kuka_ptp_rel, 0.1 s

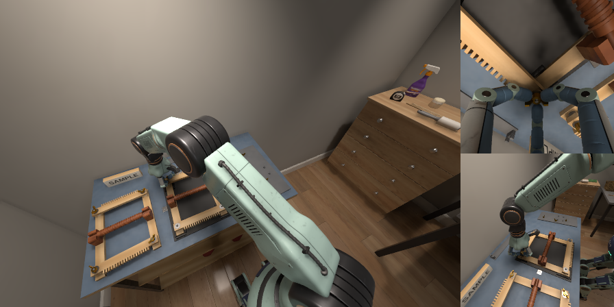R joints -26 52 67 -4 55 -79, 556 275 50, 0 0 -100, -29 96 0, 17, tips 0 -17 133, 13 7 134, -15 9 133. Torso joints 281. Base. Camera 44 177 710, 61 -28 -74, -42 -91 0

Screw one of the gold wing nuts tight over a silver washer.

PTP_REL {A1 0.03, A2 -0.22, A3 0.39, A4 -0.01, A5 -0.21, A6 6.60}
GRIP(12.5)
SET_thumb({thumb_x 0.0, thumb_y 1.0, thumb_z 0.0})
SET_middle({middle_x 1.1, middle_y -0.7, middle_z 0.1})
